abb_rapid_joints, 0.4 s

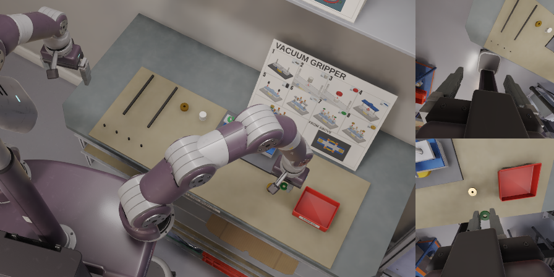R joints 51 46 21 87 1 25 -37, 328 -517 149, 1 0 -100, -25 -97 0, 23. L joints -8 1 27 103 0 49 7, 396 142 370, 0 0 -100, 0 -100 0, 94. Torso joints 921. Base. Camera -349 -407 1627, 46 9 -88, 25 -97 3
T_ROB_R: MoveAbsJ [51.0,46.0,21.3,87.5,0.8,25.0,-37.1], vmax, fine, tool0;
T_ROB_R: g_MoveTo 23.1;
T_ROB_L: MoveAbsJ [-7.6,1.3,27.3,102.6,0.4,48.6,7.3], vmax, fine, tool0;
T_ROB_L: g_MoveTo 94.0;
Set_torso [920.7];
Set_base [0.0,0.0,0.0];

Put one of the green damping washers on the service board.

T_ROB_R: MoveAbsJ [62.2,47.5,24.2,88.6,-0.3,19.7,-47.4], vmax, fine, tool0;
T_ROB_R: g_MoveTo 18.2;
T_ROB_L: MoveAbsJ [-7.7,1.4,27.2,102.4,0.3,48.6,7.5], vmax, fine, tool0;
